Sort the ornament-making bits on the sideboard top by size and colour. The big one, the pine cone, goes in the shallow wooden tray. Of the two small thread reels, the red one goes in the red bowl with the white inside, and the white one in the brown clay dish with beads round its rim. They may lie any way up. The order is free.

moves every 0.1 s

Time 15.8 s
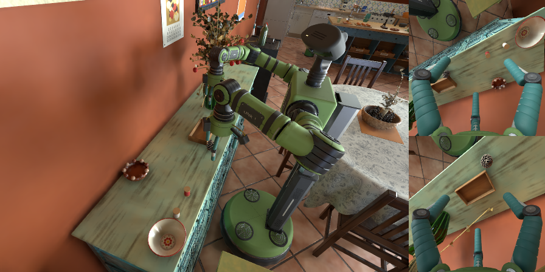C541 R522635481500600500466500406102e571590531 L523626380500600500466500406102e576582336

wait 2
L499501499
L498503497501498500500
L497506494502497500500e502508496
L495510491503496500500e503512494
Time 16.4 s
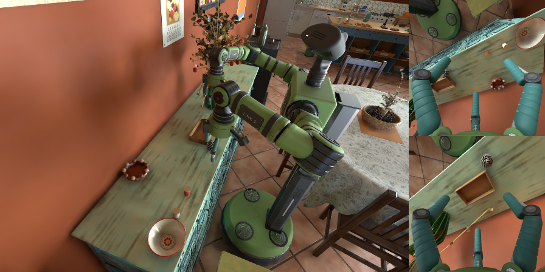C541 R522635482500600500466500406102e571590531 L522627378500600501468501405102e576583336

L494513489504495500500e503513494
L492516488505495500500
L492519489505494499500
L490523490505494499500e499522494
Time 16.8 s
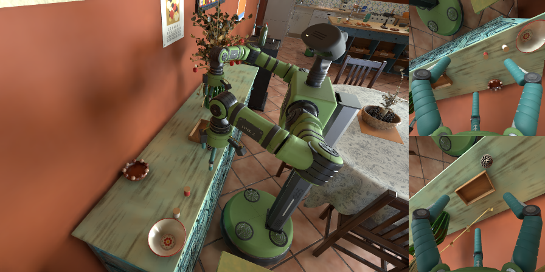C541 R522635481500600500466500406102e571590531 L520633374500600507474507404102e577589333

L489527491505494499500e498524495
L488530493505495499500e497527495
L488532496505496499500e494528497
L487534500505497498500e491528499
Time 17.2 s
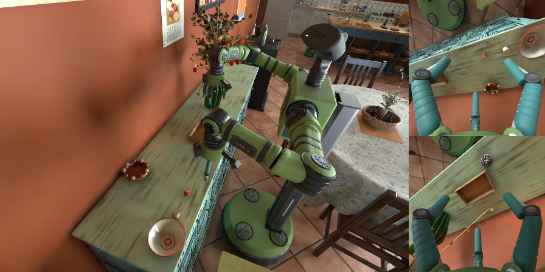C541 R522635481500600500466500406102e571590531 L516643372501599514480514403102e577597332

L486535504e487528501
L485535508502500498500e483525505
L484534512501501499500e482523507
L484533514500502499500e481521509
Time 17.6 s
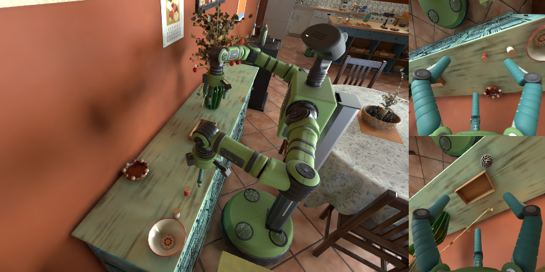C541 R522635481500600500466500406102e571590531 L511655375503599517480517403102e571606333

Re501500500 L484531515499503499500e480517510
L484527515498504500500e479513511
Re500501500 L483523516496505501500e478508513
L482521516495506502500e477506514
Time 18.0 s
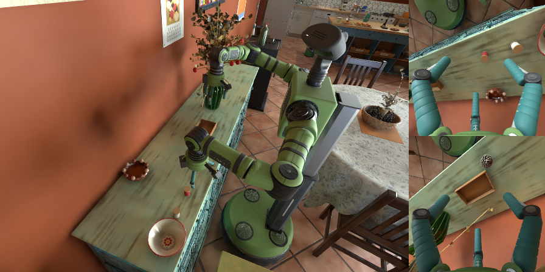C541 R522635481500600500466500406102e571590531 L505664380504599514476515404102e564612336

L483516513494505502500e479501513
L484513510494505502500e482499512
L486510508494504502500e483497512
L488507506494504503500e485497511
